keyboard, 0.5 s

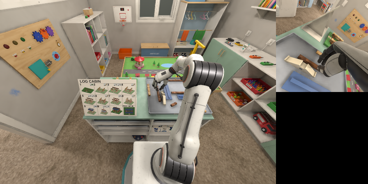R 196 622 600, 0 100 0, -100 0 -1, 7, tips 22 52 176, 33 80 178, 9 81 178, -14 57 94, -30 56 84. Base. Head 0 48. Camera 692, 0 74 67, 100 0 0

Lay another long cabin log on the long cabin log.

> a4 f27 w4
